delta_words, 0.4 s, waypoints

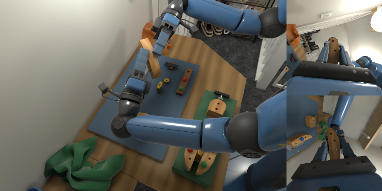R 10 445 471, -40 28 -87, 27 -87 -41, 46. L -30 438 461, 26 -33 91, 27 -87 -40, 35. Base. Camera 672, -5 82 57, 100 6 0

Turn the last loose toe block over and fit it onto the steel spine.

R right 1 tipaway 0 close 17 L right 0 tipaway 0 open 17 B500500500
